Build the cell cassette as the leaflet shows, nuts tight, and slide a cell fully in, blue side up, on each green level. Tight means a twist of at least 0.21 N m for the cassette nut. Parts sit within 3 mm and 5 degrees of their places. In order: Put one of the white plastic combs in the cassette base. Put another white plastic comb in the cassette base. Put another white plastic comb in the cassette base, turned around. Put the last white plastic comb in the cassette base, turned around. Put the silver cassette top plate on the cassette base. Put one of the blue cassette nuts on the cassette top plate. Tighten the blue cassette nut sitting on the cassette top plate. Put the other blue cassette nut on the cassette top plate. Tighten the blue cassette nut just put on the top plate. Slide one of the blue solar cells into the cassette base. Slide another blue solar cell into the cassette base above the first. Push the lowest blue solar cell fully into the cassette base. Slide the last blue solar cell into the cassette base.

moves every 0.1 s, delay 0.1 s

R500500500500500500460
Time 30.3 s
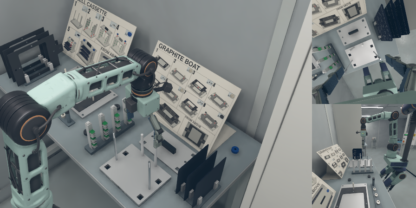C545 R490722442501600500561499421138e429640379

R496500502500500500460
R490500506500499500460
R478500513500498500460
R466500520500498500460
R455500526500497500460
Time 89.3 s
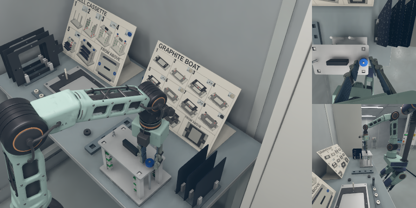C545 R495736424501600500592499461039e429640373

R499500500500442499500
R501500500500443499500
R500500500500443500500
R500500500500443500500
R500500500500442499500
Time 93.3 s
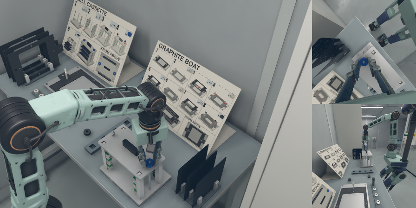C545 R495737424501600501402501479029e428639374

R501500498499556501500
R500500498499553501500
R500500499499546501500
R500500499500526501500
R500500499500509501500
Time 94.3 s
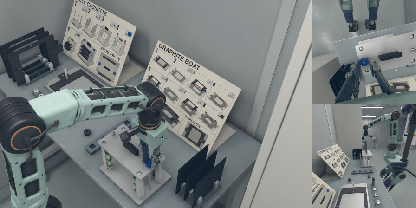C545 R495737424501600500427501568034e428639374

hold
R500500500500496501500
R500500500500476500500
R500500500501455500500
R500500500501445500500
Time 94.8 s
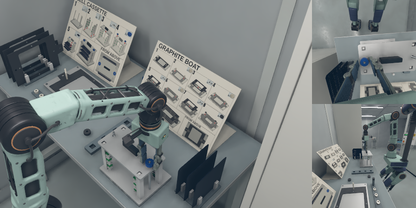C545 R495737424501600500412500548039e428639374

R500500500500443499500
R500500500500444499500
R499500500500443500500
R500500500500443500500
R500500500501443500500
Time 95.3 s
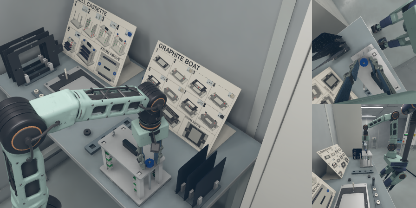C545 R495737423500600500416500446039e429639374

R500500500501444500500
R500500500500443500500
R500500500500442499500
R500500500501444499500
R500500500501444500500
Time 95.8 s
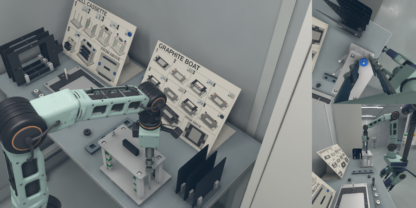C545 R495737424501600500506500400039e429639374

R500500500500443500500
R500500500500443499500
R500500500500443499500
R500500500500443500500
R500500500500443500500
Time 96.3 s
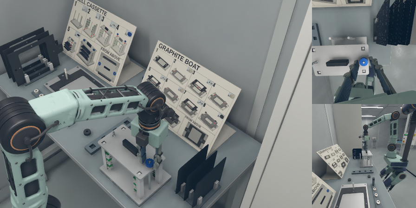C545 R495737424501600500591499458039e428639374

R500500500500444500500
R500500500501444499500
R500500500501442499500
R500500500500443499500
R500500500500443500500
